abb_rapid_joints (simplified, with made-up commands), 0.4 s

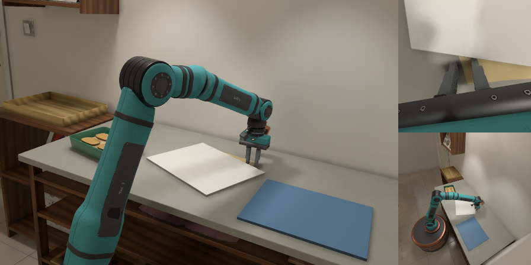R joints 22 16 95 0 69 -18, 748 -273 16, 0 0 -100, 6 100 0, 25. Camera -574 -574 600, 87 35 -33, 40 -92 7
MoveAbsJ [21.7,16.1,95.1,0.1,68.6,-18.3], v10, fine, tool0;
g_MoveTo 24.5;

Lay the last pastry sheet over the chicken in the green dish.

MoveAbsJ [21.9,16.4,94.9,1.6,68.9,-19.1], v20, fine, tool0;
